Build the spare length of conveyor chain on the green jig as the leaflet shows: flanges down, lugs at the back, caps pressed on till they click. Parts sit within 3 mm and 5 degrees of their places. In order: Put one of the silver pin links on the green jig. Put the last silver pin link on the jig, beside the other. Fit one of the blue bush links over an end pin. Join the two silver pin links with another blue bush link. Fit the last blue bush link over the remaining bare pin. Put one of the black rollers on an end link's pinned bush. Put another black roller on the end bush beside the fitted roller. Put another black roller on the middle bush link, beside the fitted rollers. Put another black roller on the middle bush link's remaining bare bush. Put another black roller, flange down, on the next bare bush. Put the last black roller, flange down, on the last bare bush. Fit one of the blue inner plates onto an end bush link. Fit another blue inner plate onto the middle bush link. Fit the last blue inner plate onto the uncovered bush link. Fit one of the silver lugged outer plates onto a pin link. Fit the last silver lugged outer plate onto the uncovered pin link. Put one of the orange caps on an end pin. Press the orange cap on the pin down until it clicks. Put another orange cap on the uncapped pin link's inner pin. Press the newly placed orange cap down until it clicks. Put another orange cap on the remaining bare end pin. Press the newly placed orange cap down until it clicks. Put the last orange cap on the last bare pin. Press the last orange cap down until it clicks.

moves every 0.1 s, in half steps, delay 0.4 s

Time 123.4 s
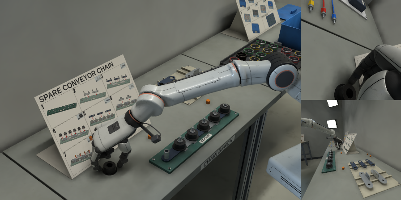C533 R471741512495599516405500470026t521533676i521599678m509561605r486557594l470555585e606655533

Rt502523494i503478493m500500495r500500496l501501496
Rt502524494i503478494m500500495r500500496l501501496
Rm500500495r500500496
Rm500500496r500501496l501501497
Ri503477493m500500496r500501496l500501497
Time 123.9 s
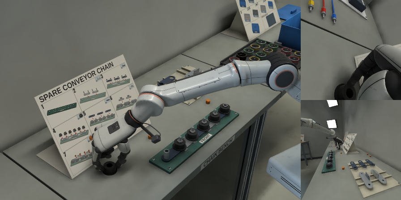C533 R471741512495599516405500470019t521537676i522594677m509561601r486557590l470556581e606655533

Rm500500496r499501496l500501497
R502494501m500501496r499501496l500501497
R503476502
R511456502500502500500m500502498r500502498l500501498
R533444508500512500500
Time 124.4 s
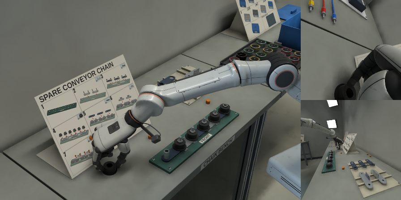C533 R471741512495599516405500470019t521538676i522594678m509561593r486557584l470558576e606655533

R560446514500520500500
R580452518500524500500t503524493r499502499
R588458520501524498500
R591466523501524498500
R591470523501526498500
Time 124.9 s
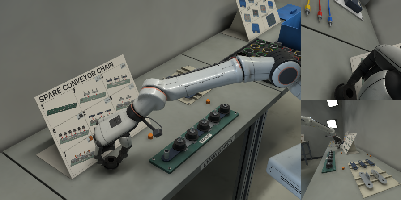C533 R476732513496599516403500476020t521538676i522594678m509563590r486559580l469559573e613646534

R594474522502526497500
R594478525502526497500
R588490523501524496500
R580502520501522496500
R556518514502518497500
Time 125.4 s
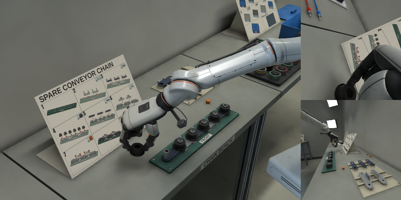C533 R500722519498599516400498499020t521538676i522594678m509564589r485561579l469559572e635630536

R533528508502514497500
R514522504
hold
R502498501
hold
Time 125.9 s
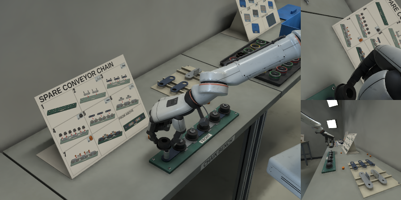C533 R519723524501599516402498519020t521538676i522594678m509564589r485561579l469559572e648625537

R503498499501500498500
R503500499504500501500
R503506499505500503500t504524493
R502508501
R502508501502500501500
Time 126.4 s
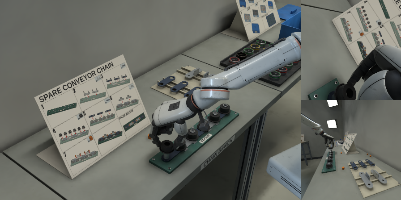C533 R520725524503599517402499520020t521538676i522594678m509564589r485561579l469559572e647626537

R502508501
R503508499
hold
hold
R502498501
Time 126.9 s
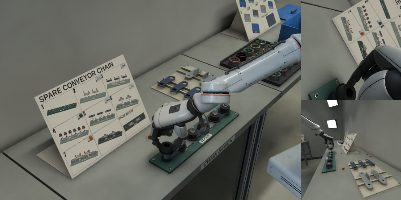C533 R520727524502598520402498521020t522538676i522594678m509564589r485561579l469559572e646626536

hold
hold
hold
R502506501
R502516501
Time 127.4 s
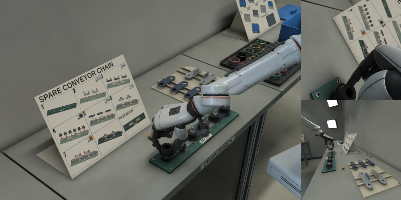C533 R520728524502598520402498520020t522538676i522594678m509564589r485561579l469559572e646626536

R502520501
R502518501
R502514501
R502510501t502518496i502483496
R503504499t501506499i501494499
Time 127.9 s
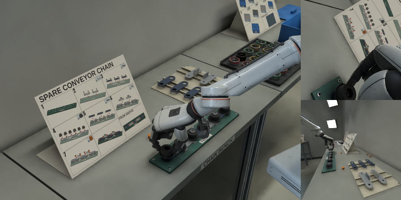C533 R520731524502598520402498520020t522538676i522594678m509564589r485561579l469559572e645626536

R503500499t500499500i500501500
Rt500499500
Rt500498500i500501500
Rt500498500i500501500
Rt500494500i500505500m500499502r500499502l500499502
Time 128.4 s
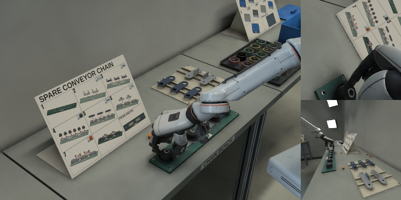C533 R520734524502598520402498520021t522537676i522595678m509564589r485561579l469559572e644627536

Ri500507500m500499508r501496504
Ri500504500m500499508r500498508l501497507
Rm499500509r500499506l501499504
Rm499500508r500499504l502497505
Rr500500503l501498504
Rr500500503
